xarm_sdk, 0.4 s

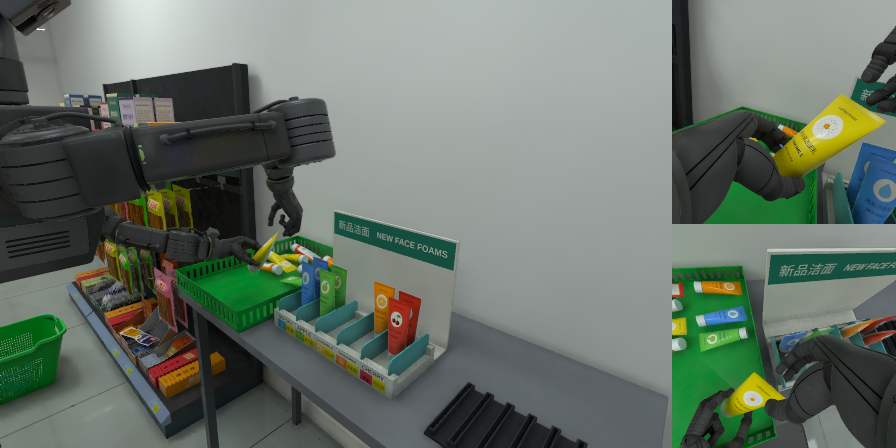R 537 -5 259, -20 52 -83, 61 -60 -52, 31, tips 12 18 104, 20 62 106, 5 61 106, -8 34 55, -18 33 50. L 516 61 159, 60 -59 -55, -78 -60 -21, 33, tips 13 -16 105, 20 -62 105, 5 -60 105, -9 -35 47, -18 -35 43. Base. Camera -7 -740 535, 69 67 -28, 70 -71 1
right.set_servo_cartesian([537.0, -5.0, 258.6, -148.1, -11.7, 38.8])
right.set_gripper_position(332)
right.move_thumb(12.0, 17.6, 104.4)
right.move_index(19.6, 61.9, 105.6)
right.move_middle(5.4, 61.5, 105.6)
right.move_ring(-8.3, 33.8, 55.5)
right.move_little(-17.9, 32.6, 49.9)
left.set_servo_cartesian([516.3, 61.5, 158.6, -159.4, -54.0, -69.4])
left.set_gripper_position(347)
left.move_thumb(12.7, -15.5, 104.5)
left.move_index(20.0, -61.7, 105.4)
left.move_middle(4.8, -60.4, 105.3)
left.move_ring(-8.5, -35.4, 47.2)
left.move_little(-18.3, -35.2, 43.2)
base.move(0.0, 0.0, 0.0)

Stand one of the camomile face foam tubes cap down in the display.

right.set_servo_cartesian([537.1, -5.2, 258.3, -148.2, -11.7, 38.8])
right.move_thumb(12.1, 17.4, 104.4)
right.move_index(19.6, 61.9, 105.5)
right.move_ring(-8.4, 33.9, 54.6)
right.move_little(-17.3, 32.6, 49.8)
left.set_servo_cartesian([512.5, 59.3, 160.1, -158.7, -56.3, -69.1])
left.set_gripper_position(189)
left.move_thumb(14.7, -37.2, 99.4)
left.move_index(19.0, -50.9, 103.2)
left.move_middle(5.4, -50.7, 102.3)
left.move_ring(-8.6, -35.6, 47.0)
left.move_little(-18.0, -35.3, 43.1)
